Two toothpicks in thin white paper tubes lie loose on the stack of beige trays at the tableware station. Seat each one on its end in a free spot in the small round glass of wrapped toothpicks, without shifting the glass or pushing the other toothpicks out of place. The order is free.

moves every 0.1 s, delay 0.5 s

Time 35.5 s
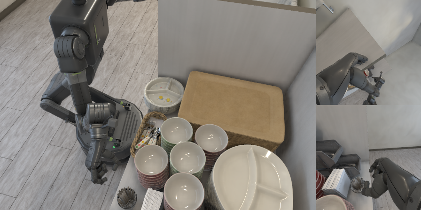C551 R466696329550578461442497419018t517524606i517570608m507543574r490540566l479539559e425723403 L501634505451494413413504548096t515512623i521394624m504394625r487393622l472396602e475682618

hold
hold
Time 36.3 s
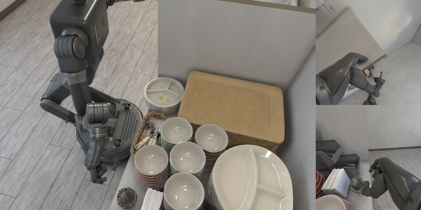C551 R466696329550578461442497419018t517524606i517570608m507543574r490540566l479539559e425723403 L501634505451494413413504548096t515512623i521394624m504394625r487393622l472396602e475682618

done
